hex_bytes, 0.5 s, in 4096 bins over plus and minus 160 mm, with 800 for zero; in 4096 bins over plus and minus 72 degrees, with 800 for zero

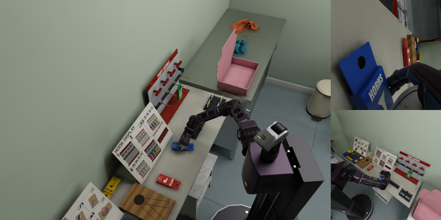R -3 1509 1011, -59 81 5, -9 -1 -100, 51, tips 12 7 104, 20 70 105, 5 70 105, -8 34 49, -18 33 45. Base. Camera 1527, -5 75 66, 100 6 0

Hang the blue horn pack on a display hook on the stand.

60E78C53A7E67EF8C98E880080080080080080080080080080180B7EC7FA80D7F9800800800
